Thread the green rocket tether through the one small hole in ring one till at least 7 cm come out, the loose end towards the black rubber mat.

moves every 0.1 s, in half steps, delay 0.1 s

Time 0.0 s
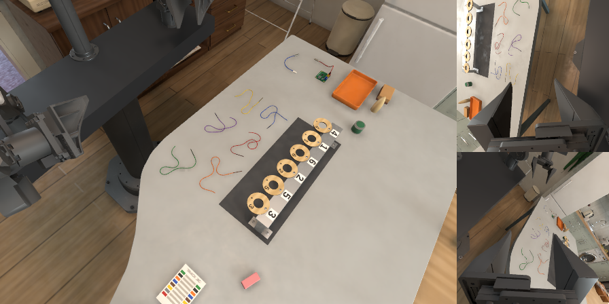C558 R430608346559532574571436471075 L483616429519582446413540530075

hold
R504504499500498503500
R513508497500496506492
R529518491497494515500
R546532487495488525487
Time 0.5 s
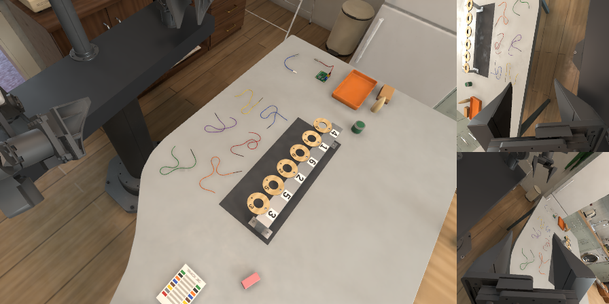C558 R432609346557533575573438472067 L483616429519582446413540530075

R564544482492484533500
R577554479488484544489
R584562478483486551500
R586566477477488553488
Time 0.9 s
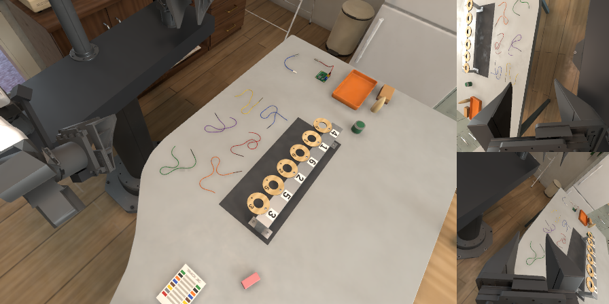C558 R445618342540550577588457483047 L483616429519582446413540530075

R584570478469494556500
R583574477460500555488
R577576479453508553500
R571578479445516549494
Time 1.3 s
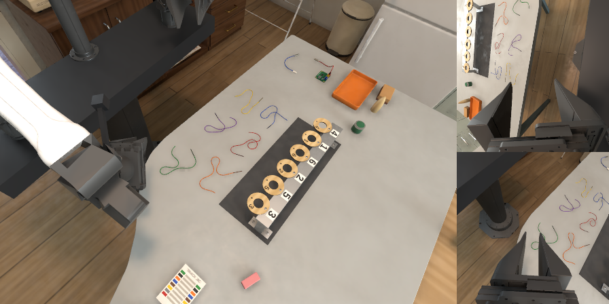C558 R461631337514576564599489491023 L483616429519582446413540530075

R561578482440524541500
R551574486435532529500
R536566490439534518500
R523554493445534510500
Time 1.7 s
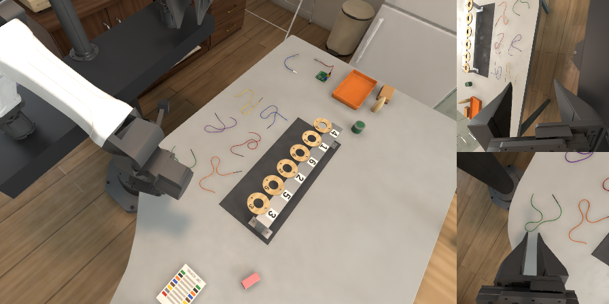C558 R472646334500596527596508473017 L483616429519582446413540530075

R515536496459526501500
R509520498472518498500
R506508500485510497500
hold
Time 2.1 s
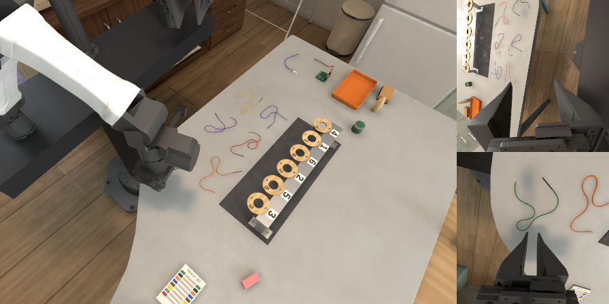C558 R475654333500600502590501456017 L483616429519582446413540530075

R500498500
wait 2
R498502501
R494510502
R493522504499500498500
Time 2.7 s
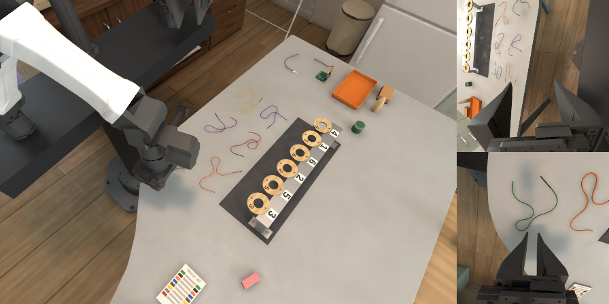C558 R475654333500600500589500455017 L483616429519582446413540530075

R490534503
R493540504
R495542504499500498500
R497538503
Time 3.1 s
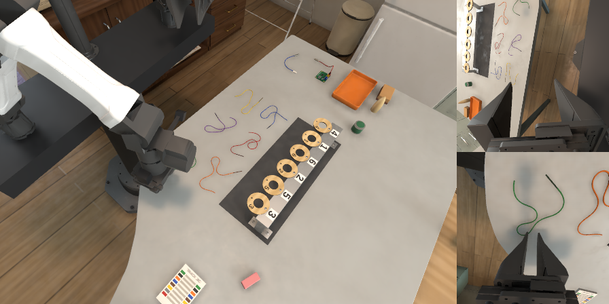C558 R473661333501600500589499455017 L483616429519582446413540530075

R497528503
R497516503
R496514501500500503483
hold
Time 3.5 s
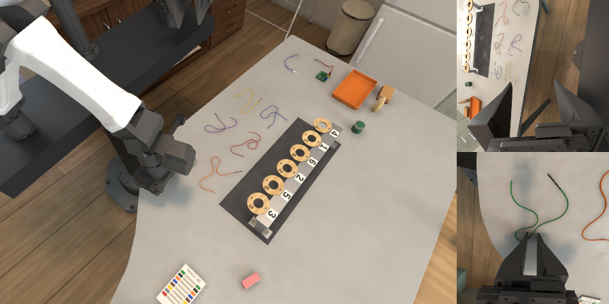C558 R474664334502600499589498455017 L483616429519582446413540530075

hold
hold
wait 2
R494510502498494501500
R494504502500486500500
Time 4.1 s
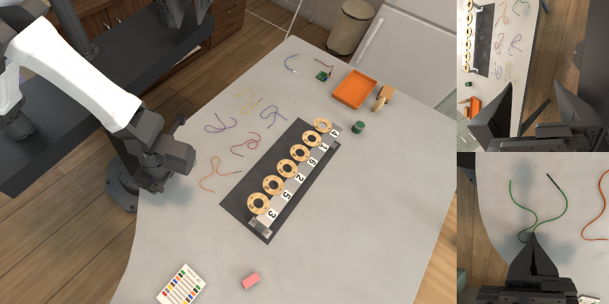C558 R474664333502600499589498455000 L483616429519582446413540530075

R494490502499470498500
R498476504497456497500
R501460502495442494500
R506444500494434490500
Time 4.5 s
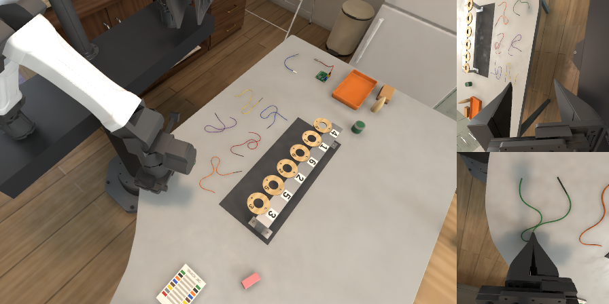C558 R473662334503600499596497472000 L483616429519582446413540530075

R508436501492428488500
R510434499491428489500
R508436501489426491500
R507438502489428491500
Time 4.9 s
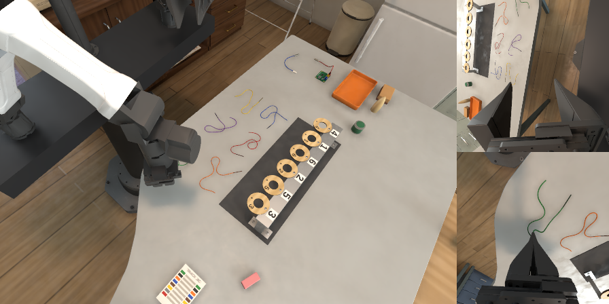C558 R474651334510599497598491519000 L483616429519582446413540530075

R507438502488426492500
R508440504487430490500
R508444504488436492500
R507454505489446493500
